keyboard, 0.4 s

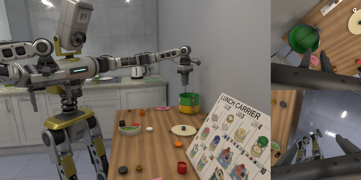R -319 204 682, 0 100 0, -81 0 -58, 110. L 306 272 1212, 0 100 -1, -73 0 -68, 26. Base. Camera 481, -1 24 97, 100 6 0

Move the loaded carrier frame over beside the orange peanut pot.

L> d27 r21 s29 q38 z4
